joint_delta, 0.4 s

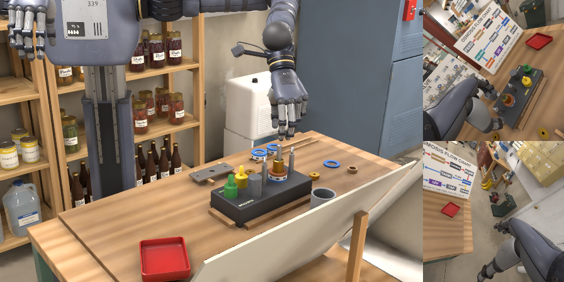R joints 113 21 -87 105 -104 91 -96, 507 -5 1224, 0 0 -100, 100 0 0, 96, tips 15 -12 123, 21 106 124, 4 106 125, -13 107 122, -28 104 102. L joints 69 97 -80 111 70 -46 32, 457 499 1017, 0 0 -100, -99 -14 0, 55, tips 15 -12 124, 23 -82 125, 6 -82 125, -10 -40 66, -22 -39 60. Torso joints 763. Base. Camera 1510 294 1445, -92 4 -40, 4 100 0

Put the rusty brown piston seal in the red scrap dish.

R500500500501501500500500t500500500 L457425486421486565464501t500500500m500500500r500500500l500500500 B500500500
